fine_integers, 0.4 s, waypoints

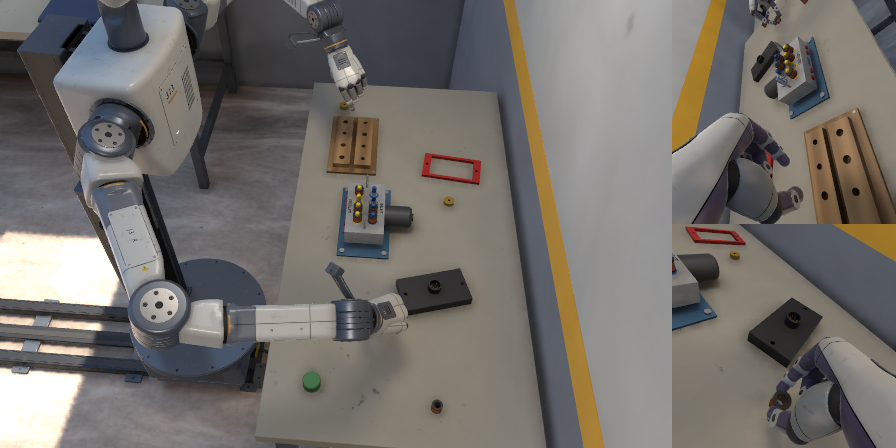R 608 -295 50, -17 26 -95, 82 57 0, 7, tips 15 31 124, 16 62 126, 7 43 69, -10 40 61, -21 40 55. L 458 271 150, 24 11 -97, -42 91 0, 14, tips 15 -26 124, 15 -67 126, 6 -43 74, -10 -41 66, -21 -39 59. Base. Camera 628 -946 1144, -11 63 -77, 99 17 0
60752,-29529,5017,-13182,-25333,-2163,672,1476,3094,12420,1557,6189,12573,676,4343,6898,-975,4044,6105,-2088,4016,5477,45780,27120,14995,-6260,28141,836,1416,1517,-2607,12418,1503,-6707,12566,613,-4338,7395,-995,-4052,6585,-2136,-3890,5927,0,0,0

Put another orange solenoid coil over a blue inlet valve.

58826,-22454,10128,-13159,-25328,-2158,0,1581,3724,12281,1658,5591,12385,677,4394,6609,-979,4092,5936,-2091,4061,5327,45770,27128,14998,-6259,28141,836,1434,1530,-2588,12420,1560,-6736,12550,602,-4329,7394,-998,-4059,6574,-2109,-3892,5927,9,0,0
